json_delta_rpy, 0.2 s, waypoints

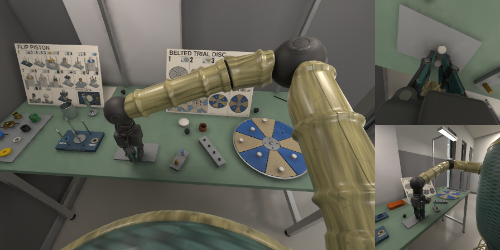R 433 324 31, 0 0 -100, 29 -96 0, 19. Base. Head 17 47. Camera 127 23 604, 66 20 -73, 29 -96 0

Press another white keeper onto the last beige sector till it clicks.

{"arm": {"position": {"x": -0.1, "y": 0.0, "z": 0.0}, "grip": 0.00}, "head": {"pan": -0.1, "tilt": 0.0}}
